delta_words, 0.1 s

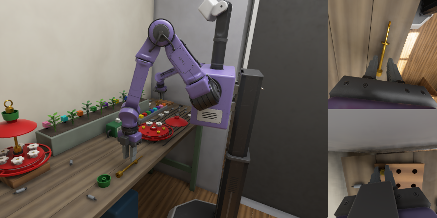R 8 546 1829, 11 96 27, 92 1 -39, 16. L -125 521 813, 0 100 0, 88 0 -48, 28. Base. Camera 1381, 2 33 94, 100 -5 0

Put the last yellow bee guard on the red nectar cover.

R up 27 near 1 ccw 1 close 16 L right 0 B500500500
